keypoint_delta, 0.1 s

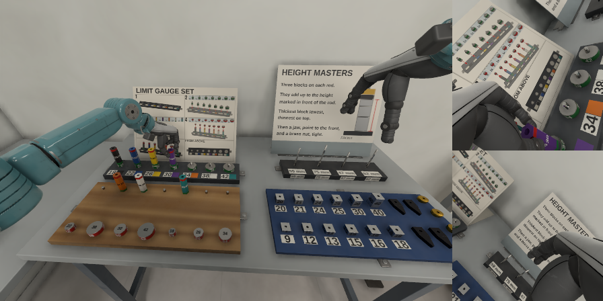R 273 160 320, 0 100 0, -5 0 100, 96, tips 15 -12 123, 21 106 124, 4 106 125. L -198 386 521, 0 100 1, -54 1 -84, 6, tips 15 -31 124, 18 -59 126, 7 -45 63. Base. Camera 464, 0 59 81, 100 0 0

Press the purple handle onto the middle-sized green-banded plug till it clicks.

R500500502500501499500501499 L500511500503500503497500492t502479493i502521492m500500500 B500500500
